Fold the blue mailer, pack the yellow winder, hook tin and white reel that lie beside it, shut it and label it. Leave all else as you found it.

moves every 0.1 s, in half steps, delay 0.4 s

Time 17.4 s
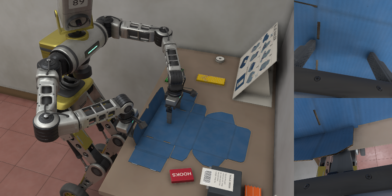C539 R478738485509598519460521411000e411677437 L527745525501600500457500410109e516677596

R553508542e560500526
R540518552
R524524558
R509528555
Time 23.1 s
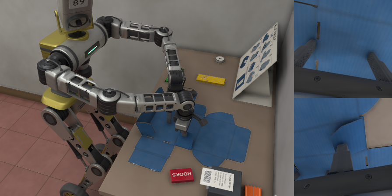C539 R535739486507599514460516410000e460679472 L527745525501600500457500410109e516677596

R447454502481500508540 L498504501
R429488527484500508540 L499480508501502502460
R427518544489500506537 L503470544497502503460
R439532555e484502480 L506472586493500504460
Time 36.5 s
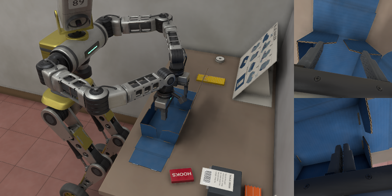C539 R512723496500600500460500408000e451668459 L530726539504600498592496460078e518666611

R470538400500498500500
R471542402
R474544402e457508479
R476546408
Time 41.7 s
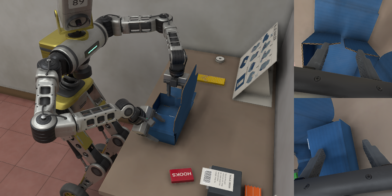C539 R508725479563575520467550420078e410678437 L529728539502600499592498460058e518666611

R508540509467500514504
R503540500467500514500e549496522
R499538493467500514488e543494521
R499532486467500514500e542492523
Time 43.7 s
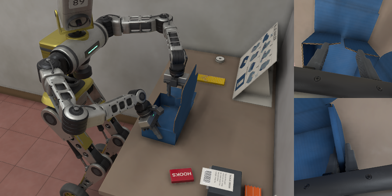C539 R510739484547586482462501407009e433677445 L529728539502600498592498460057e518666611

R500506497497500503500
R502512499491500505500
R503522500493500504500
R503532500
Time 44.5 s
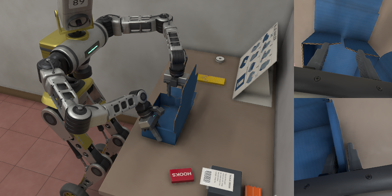C539 R510741483545586476462495408019e435678447 L529728539502600499592498460058e518666611

L505492512504514505500
L509462524503532503460
L524464545501554502460
L536496569501574502460e494492562
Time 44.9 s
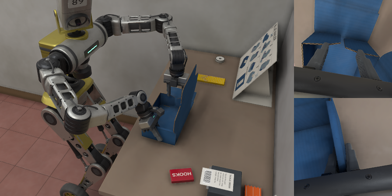C539 R510742484546586478462496408012e435679447 L529728539502600498592498460058e518666610

L542524579501582502479
L543532578500584500500
L544536575501584502500
L544536575501584502500
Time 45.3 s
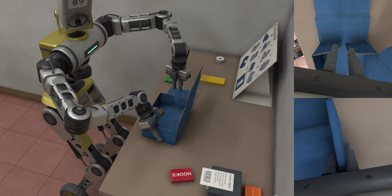C539 R510742484545587478462497408012e435679447 L532722547500600500575500434019e518664616

L544540575501586502500
L541544569500582500500e485514541
L531554547500560500500e489512527
L519558526500536500500
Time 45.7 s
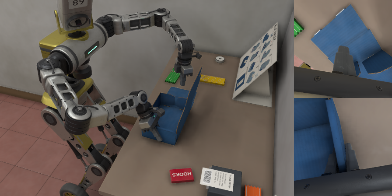C539 R510742484544587478462496408012e435679447 L541728565500600500521500402000e516667630

L510548512503522500500
L507532505503512500500
L504516499
hold
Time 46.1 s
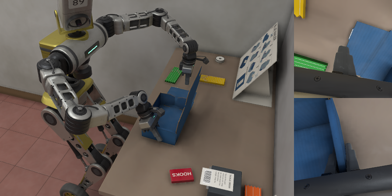C539 R510742484544587478462496408012e435679447 L548738578500600499469499405000e513671639

hold
L503504497
hold
hold
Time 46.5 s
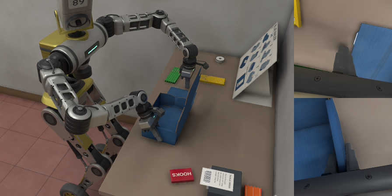C539 R510742484544587478462496408012e435679447 L549744580500600500462500407000e513674639

L505504496
hold
hold
hold
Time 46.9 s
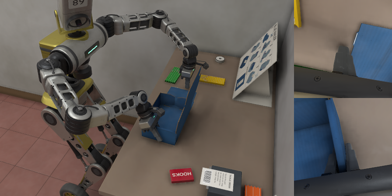C539 R510742484544587478462496408012e435679447 L549744579500600500462500407000e513674639

R507534496503498497494 L502514490500506500500
R512528495506498495494 L502520483500510500500
R511526494503500495495 L500516482
R508524494499500496495 L498506481497502500500
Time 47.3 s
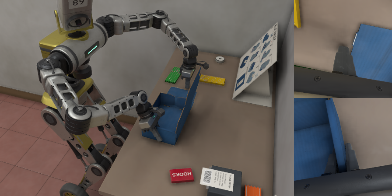C539 R510742484544587478462496408012e435679447 L549744579500600500462500407000e513674639

R508524494499500496495 L498494481491502486500
L499480480486502473500
L495466481482502468500
L492462478480500470500
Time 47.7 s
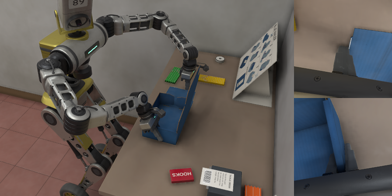C539 R511742484545588482463500407009e434679446 L549746578501600501459501409000e513675637

L488464473479492478500
L487468472477486488500
L489476470472496500500
L487482469468508511500
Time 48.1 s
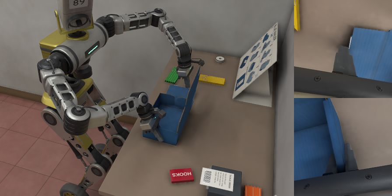C539 R511742483545588482463500407009e434679446 L549740576521598493459502409000e511673644

L485496463466510515500e488502517
L483510457469508515500
L483508454478506511500
L483496451487502506500
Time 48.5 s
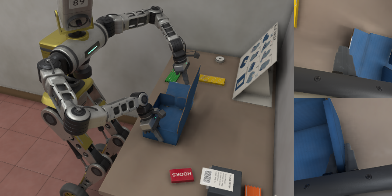C539 R511742483545588482463500407009e434679446 L548733572528593477464488407000e507672650

L481472448493496498500
L479450442492494491500
L477448434491492486500
L476460429493490485500
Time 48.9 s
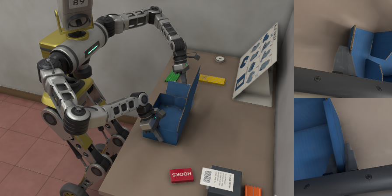C539 R511742483545588482463500407009e434679446 L544733565519589459462469413000e506673652

L473478426494492487500e528488449
L475494432495494488514e525494446
L489506465496498495500
L504516502496500501540
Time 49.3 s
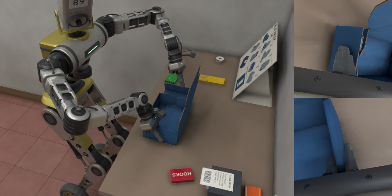C539 R511742483545588482463500407009e434679446 L539723551528585455464466413000e509672647

L512526521487500506540
L510530515478500511535
L501522494479500509500
L492510471487500506482
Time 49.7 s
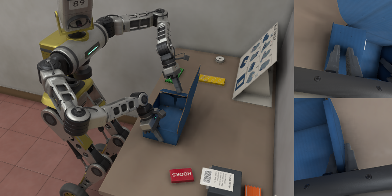C539 R511742483545588482463500407009e434679446 L535722541535581453465465413028e513671638

L486506457498500501500
L484508456510500497484
L488514463522502492500
L490522472530502489510
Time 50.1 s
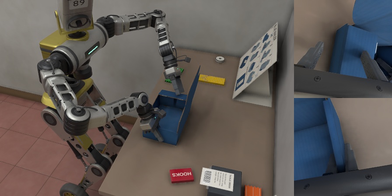C539 R511742483545588482463500407009e434679446 L535726542531575442468451419079e510675645

L495532481532500489500
L498538488534500488504e515490430
L503538497534500488500
L505536506534500488488
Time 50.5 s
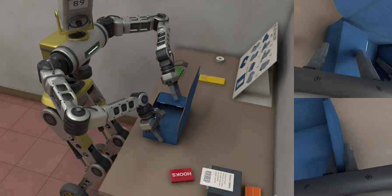C539 R511742483545588482463500407009e434679446 L532727534534579449466460415058e514676635

L507534512532500489500
L507530512530500489487
L508520516527500488500
L508514516522500492490
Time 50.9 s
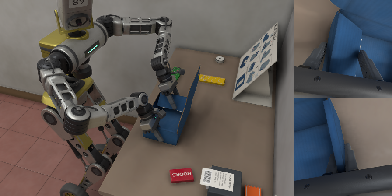C539 R511742483545588482463500407009e434678446 L531734532542586470463486408057e518675620

L510508515510500497478
L510508515501500502490
L506508511498500504490
L506506511500498503490
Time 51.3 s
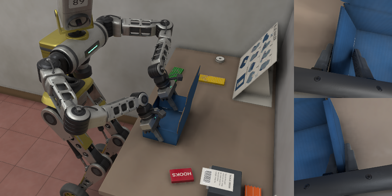C539 R511742483545588482463500407009e434678446 L532739535550586489463509408037e518675611

L506504508495498504475
L507500505493500504500
L507500505491498502500e499496521
L505500503493498504500
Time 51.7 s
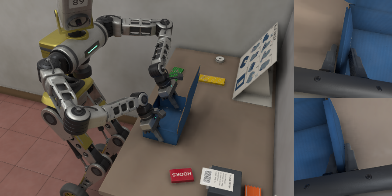C539 R511742483545588482463500407009e434678446 L533739537549586487462508408022e518674613

hold
L505498503498500501500
L504498502
hold
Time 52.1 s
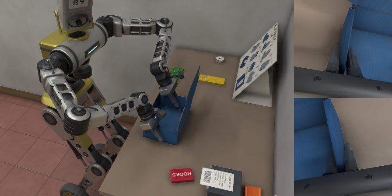C539 R511742484545588482463500407009e434679446 L533739537547586481462500407013e518675617

hold
hold
hold
L503498497500502503527
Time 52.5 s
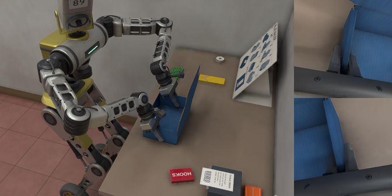C539 R511742484545588482463500407009e434679446 L533739538547586480463499407010e518675618

L501502494512502498500
L499506493522502492494
L501508494516500494500
L504506505503500500468
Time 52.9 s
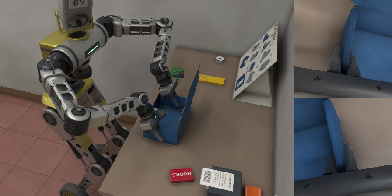C539 R511742484545588482463500407009e434679446 L533739538547586481463500407011e518675617

L504502505
L504502505498500501500
L504502505497498503500
L503502503494498502500
